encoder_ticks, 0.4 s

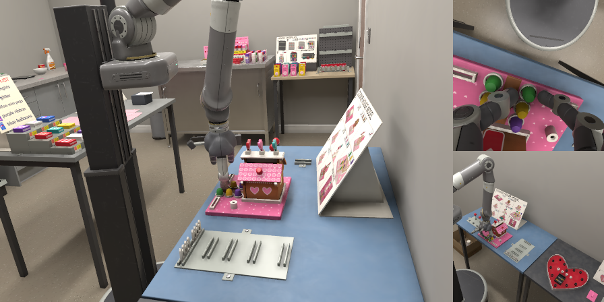R joints 28 57 -6 133 -43 -13 -77, 318 -159 41, -1 7 -100, -8 99 7, 27, tips 0 -27 176, 30 124 158, 0 24 177, -30 124 158. Torso joints 988. Base. Camera 411 -1261 546, -6 94 -34, 100 4 -9
2363,2700,1979,3564,1560,1897,1175,27,0,-27,176,30,124,158,0,24,177,-30,124,158,988,0,0,2048

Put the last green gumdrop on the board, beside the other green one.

2377,2665,1991,3583,1540,1919,1175,34,0,-27,176,30,124,157,0,31,179,-30,126,156,988,0,0,2048
